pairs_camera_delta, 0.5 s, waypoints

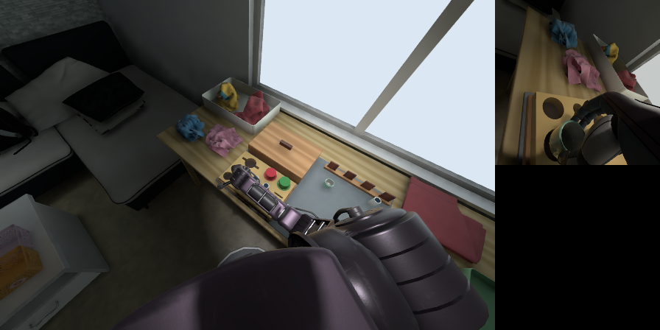R -50 63 764, 0 54 84, -18 -83 53, 36, tips 13 14 104, 20 62 106, 6 62 105, -8 36 47, -18 35 42. Base. Head -21 57. Camera 1510, 0 -54 -84

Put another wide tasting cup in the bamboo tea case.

position x=+0 y=+1 z=+3 rotation rx=+0.1 ry=-0.2 rz=+0.1 grip=-15 thumb thumb_x=+1 thumb_y=+16 thumb_z=-3 index index_x=-1 index_y=-8 index_z=-1 middle middle_x=+0 middle_y=-8 middle_z=-2 ring ring_x=+0 ring_y=+0 ring_z=+0 little little_x=+0 little_y=+0 little_z=+0 | base forward=+0 left=+0 turn_left=+0.0 | head pan=+0.1 tilt=+0.0
